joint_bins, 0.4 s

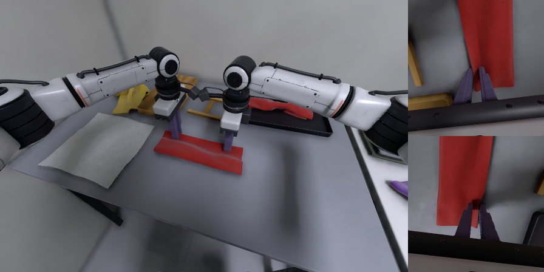R joints 80 21 -83 83 80 -92 -12, 506 -83 23, 0 0 -100, 96 -29 0, 16. L joints 82 17 -85 66 82 -90 -59, 562 98 23, 0 0 -100, -95 30 0, 16. Torso joints 280. Base. Head 0 48. Camera 149 0 468, 67 0 -74, 0 -100 0

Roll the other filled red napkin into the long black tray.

129 127 129 124 128 128 125 32 130 123 129 118 128 127 123 32 128 128 128 128 128 128
